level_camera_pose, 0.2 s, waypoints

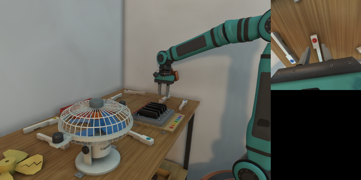R 181 324 1090, 0 100 0, -85 0 53, 38. Camera 373, 1 27 96, 100 -2 0
R545581522500600500415500553038

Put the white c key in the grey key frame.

R545586522500600500415500552038
